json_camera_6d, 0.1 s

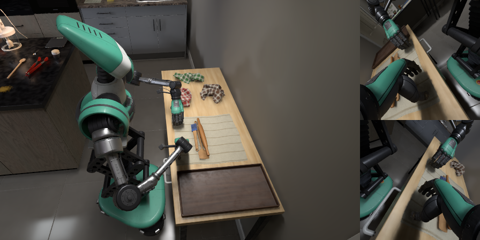R -8 181 1195, -1 71 70, -9 -70 71, 60, tips 15 9 124, 21 84 126, 4 84 125, -13 85 122, -27 87 109. L -34 0 1377, -1 72 70, -9 -69 71, 60, tips 15 -10 124, 21 -84 125, 4 -84 125, -13 -85 122, -28 -86 109. Base. Camera 1863, 0 -71 -70
{"right": {"position": [-0.008, 0.181, 1.195], "rotation": [-0.996, 0.059, -0.070, -0.092, -0.698, 0.710], "gripper": 0.060, "thumb": [0.015, 0.009, 0.124], "index": [0.021, 0.084, 0.126], "middle": [0.004, 0.084, 0.125], "ring": [-0.013, 0.085, 0.122], "little": [-0.027, 0.087, 0.109]}, "left": {"position": [-0.034, 0.000, 1.377], "rotation": [-0.996, 0.060, -0.070, -0.092, -0.694, 0.714], "gripper": 0.060, "thumb": [0.015, -0.010, 0.124], "index": [0.021, -0.084, 0.125], "middle": [0.004, -0.084, 0.125], "ring": [-0.013, -0.085, 0.122], "little": [-0.028, -0.086, 0.109]}, "base": [0.000, 0.000, 0.000]}

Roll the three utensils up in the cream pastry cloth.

{"right": {"position": [-0.008, 0.190, 1.203], "rotation": [-0.995, 0.063, -0.079, -0.101, -0.704, 0.703], "gripper": 0.060, "thumb": [0.015, 0.009, 0.124], "index": [0.021, 0.084, 0.126], "middle": [0.004, 0.084, 0.125], "ring": [-0.013, 0.085, 0.122], "little": [-0.027, 0.087, 0.109]}, "left": {"position": [-0.034, 0.008, 1.385], "rotation": [-0.996, 0.060, -0.070, -0.092, -0.693, 0.715], "gripper": 0.060, "thumb": [0.015, -0.009, 0.124], "index": [0.021, -0.084, 0.125], "middle": [0.004, -0.084, 0.125], "ring": [-0.013, -0.085, 0.122], "little": [-0.028, -0.087, 0.109]}, "base": [0.000, 0.000, 0.000]}
